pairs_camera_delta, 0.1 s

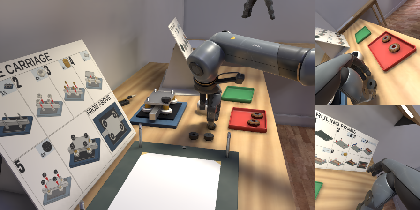R 411 -365 1321, 0 94 34, -74 -23 64, 96, tips 17 -13 122, 29 106 123, 6 107 125, -18 107 121. L 161 42 958, 0 95 32, -26 31 -91, 33, tips 17 -22 123, 26 -73 125, 6 -72 125, -13 -40 66. Camera 395, 0 -94 -34

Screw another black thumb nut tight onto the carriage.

R: position x=+0 y=+0 z=+0 | L: position x=+0 y=+12 z=+4 rotation rx=+0.0 ry=+0.0 rz=+0.1 grip=-7 thumb thumb_x=+0 thumb_y=-2 thumb_z=+0 index index_x=+0 index_y=+1 index_z=+0 middle middle_x=+0 middle_y=+2 middle_z=+0 ring ring_x=+0 ring_y=+0 ring_z=+0
